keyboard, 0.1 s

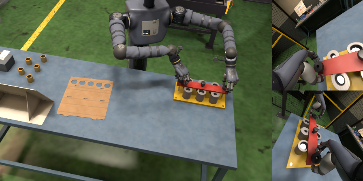R 361 1250 1315, -1 100 0, 80 1 -60, 50, tips 15 14 124, 24 79 125, 6 80 126, -10 40 63, -21 38 58. L 644 1251 1260, 0 100 0, -12 0 99, 51, tips 15 -14 124, 24 -80 125, 6 -79 125, -10 -40 64, -22 -40 58. Base. Camera 1371, 4 72 69, 100 -5 0

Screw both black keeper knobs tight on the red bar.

R> q9 little 0 0 1 L> q9 index 0 1 0
